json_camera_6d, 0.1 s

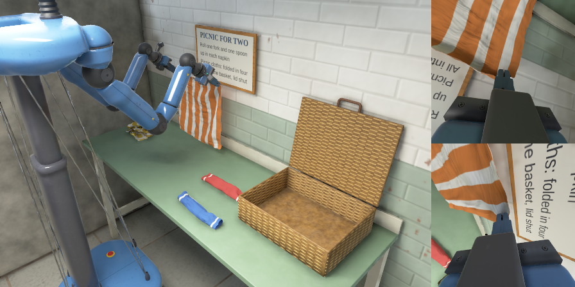R 4 -301 1683, 59 32 74, 46 -89 2, 2. L -238 -422 1923, 59 31 74, -75 -13 65, 2. Base. Camera 1772, -3 -88 -47
{"right": {"position": [0.004, -0.301, 1.683], "rotation": [-0.665, -0.330, 0.670, 0.460, -0.888, 0.019], "gripper": 0.002}, "left": {"position": [-0.238, -0.422, 1.923], "rotation": [-0.304, 0.940, -0.157, -0.749, -0.134, 0.649], "gripper": 0.002}, "base": [0.000, 0.000, 0.000]}

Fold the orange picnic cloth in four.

{"right": {"position": [0.020, -0.300, 1.683], "rotation": [-0.665, -0.330, 0.670, 0.458, -0.889, 0.017], "gripper": 0.003}, "left": {"position": [-0.224, -0.422, 1.925], "rotation": [-0.302, 0.940, -0.155, -0.749, -0.134, 0.650], "gripper": 0.003}, "base": [0.000, 0.000, 0.000]}
